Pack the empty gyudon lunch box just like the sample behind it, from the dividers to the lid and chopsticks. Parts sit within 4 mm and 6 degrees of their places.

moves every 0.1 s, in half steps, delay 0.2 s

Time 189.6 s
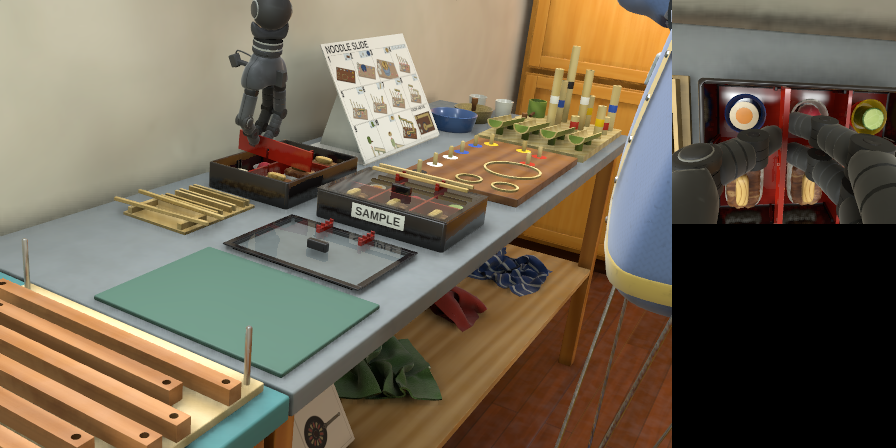C520 R465600653493598516556491583000t500489676i515510678m485510678e570478663

R503506497498500499500
R499506498497500497500
R498508499496500495500
R498508499
R500510500499500498500
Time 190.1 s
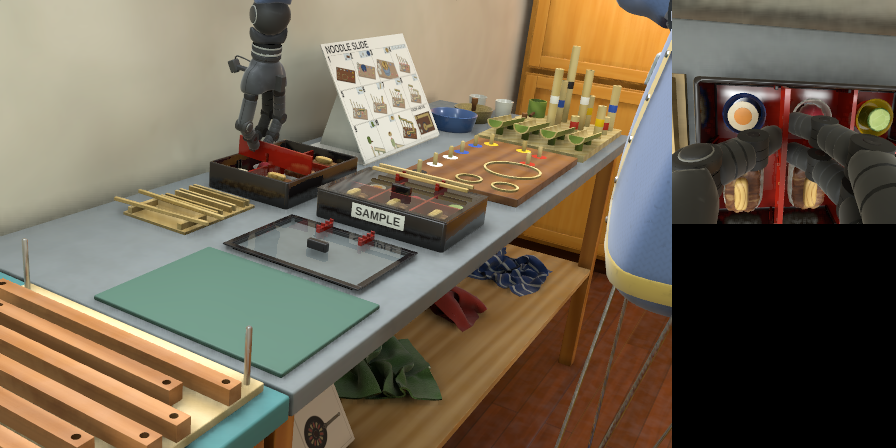C520 R465602653494599514556491583000t500489676i515510678m485510678e569479663

R502512499499500498500m500484493
R502514499
R500514500
R500514500
R502514499
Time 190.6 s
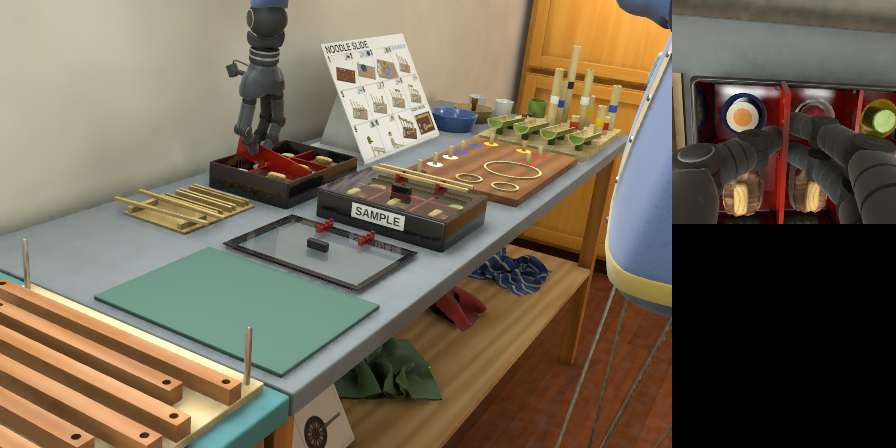C520 R465604653496599514555491583000t500489675i515510677m485511679e567481662

R501496498500500500500
hold
R502498499499500498500
Rt500516493m500482492
R501498498
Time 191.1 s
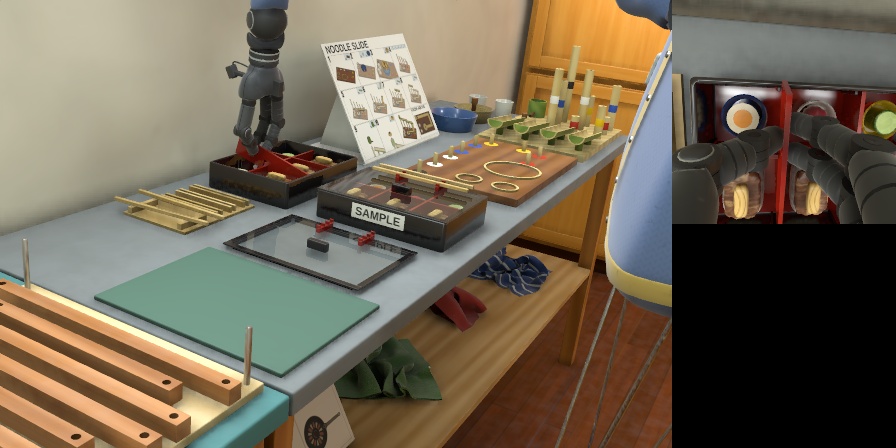C520 R464605653495599514555491583000t500490675i515511678m485511679e567481662

hold
hold
R502504499
R501508498
R501512498
R502516499
